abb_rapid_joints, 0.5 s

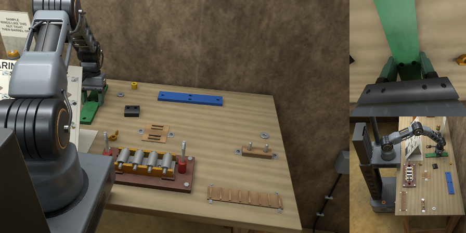R joints -11 61 76 1 53 6, 565 99 865, -17 -1 -98, -6 100 0, 52. Torso joints 584. Base. Camera -349 -308 1522, 80 9 -60, 13 -99 3
MoveAbsJ [-10.7,60.7,76.0,1.4,53.4,6.2], vmax, fine, tool0;
g_MoveTo 52.0;
Set_torso [584.3];
Set_base [0.0,0.0,0.0];

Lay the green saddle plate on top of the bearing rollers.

MoveAbsJ [-9.5,55.7,79.3,1.8,54.9,7.2], vmax, fine, tool0;
g_MoveTo 42.2;
Set_base [-0.1,0.0,0.0];
